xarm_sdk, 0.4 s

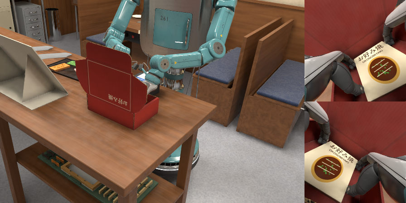R 580 -108 21, 4 13 -99, 96 -28 0, 64, tips 12 9 124, 17 88 125, 4 87 125. L 614 33 28, -2 -13 -99, -99 13 0, 65, tips 9 -7 124, 18 -88 125, 4 -87 125. Base. Camera 1519 432 630, -82 -30 -48, -38 92 6
right.set_servo_cartesian([580.5, -108.0, 21.1, -179.9, -7.8, 73.6])
right.set_gripper_position(567)
right.move_thumb(11.9, 8.6, 123.8)
right.move_index(17.5, 88.0, 125.3)
right.move_middle(4.0, 87.3, 125.3)
left.set_servo_cartesian([613.8, 32.9, 27.7, -180.0, -7.3, -97.7])
left.set_gripper_position(575)
left.move_thumb(9.0, -7.3, 123.9)
left.move_index(18.4, -87.5, 124.8)
left.move_middle(3.8, -86.9, 125.5)
base.move(0.0, 0.0, 0.0)

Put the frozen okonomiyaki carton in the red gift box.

right.set_servo_cartesian([579.6, -102.6, 21.9, -179.8, -8.5, 74.6])
right.set_gripper_position(568)
right.move_thumb(15.3, 7.8, 124.1)
right.move_index(20.8, 86.3, 125.7)
right.move_middle(4.0, 86.9, 125.3)
left.set_servo_cartesian([612.2, 23.9, 27.0, -179.5, -8.2, -98.5])
left.set_gripper_position(571)
left.move_thumb(14.9, -7.0, 124.4)
left.move_index(21.5, -87.1, 125.0)
left.move_middle(3.9, -86.8, 125.4)
base.move(0.1, 0.0, 0.0)
